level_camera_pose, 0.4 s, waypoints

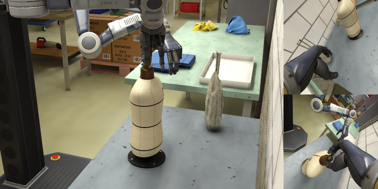R 15 315 1013, -1 100 1, 2 -1 100, 28, tips 14 24 124, 24 67 125, 6 67 125, -10 41 57, -22 41 52. L 103 450 1322, 4 100 -7, -42 8 90, 66, tips 15 -6 124, 24 -87 126, 6 -87 125, -10 -40 66, -21 -39 60. Base. Camera 659, 0 39 92, 100 0 0
R504579503499600501502499600028t500500500i500500500m500500500r500500500l500500500 L526613580504600493458508590066t500500500i500500500m500500500r500500500l500500500 B500500500

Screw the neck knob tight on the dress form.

R504578503499600500440500580029i500502501m500502501r500499506l500499506 L526612580504600492458509590066m500499500
